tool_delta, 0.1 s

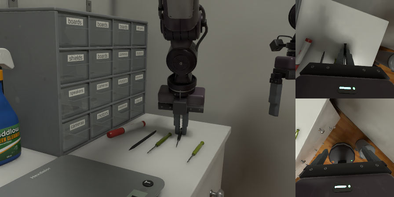R 347 149 616, 0 100 0, 94 0 33, 110. L 96 232 691, 8 94 33, 98 0 -22, 7. Camera 247, 1 21 98, 100 -3 0

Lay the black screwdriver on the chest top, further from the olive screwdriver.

R500500500500500500500 L500500500500500500493
